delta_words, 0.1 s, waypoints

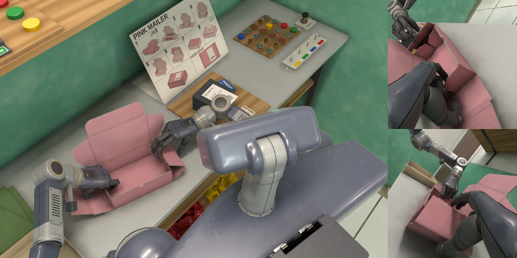R -95 1042 749, -53 79 -30, -69 -61 -38, 86, tips 15 -3 125, 24 97 125, 6 97 125, -9 40 66, -21 39 60. L -302 1089 622, -5 99 11, -91 0 -42, 26, tips 16 -18 107, 16 -75 108, 6 -43 74, -10 -40 66, -22 -39 60. Base. Camera 1117, 0 78 63, 100 1 0

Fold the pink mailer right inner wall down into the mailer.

R left 18 up 7 near 9 cw 1 close 1t500500500i500500500m500500500l500500500 L left 2 down 9 near 2 tipnear 2 open 1t500500500i500500500m500500501r500500501l501500499 B500500500
